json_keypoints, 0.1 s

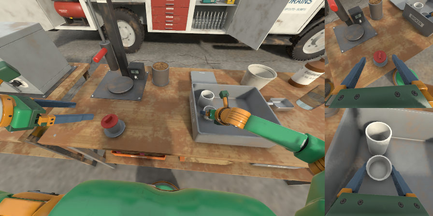R 472 -209 33, 64 0 -77, 1 -100 1, 65. L 310 286 215, 59 -28 -76, -44 -90 -1, 80. Camera 127 7 492, 61 5 -79, 8 -100 0
{"right": {"points": [395.3, -208.9, 126.1, 471.3, -166.6, 33.2, 471.9, -251.4, 33.8]}, "left": {"points": [238.8, 319.3, 306.1, 287.5, 240.7, 214.7, 331.6, 330.3, 215.7]}}

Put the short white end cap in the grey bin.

{"right": {"points": [394.9, -208.7, 119.4, 470.9, -171.1, 26.5, 471.5, -246.1, 27.0]}, "left": {"points": [238.8, 319.3, 306.0, 287.4, 240.7, 214.7, 331.6, 330.3, 215.6]}}
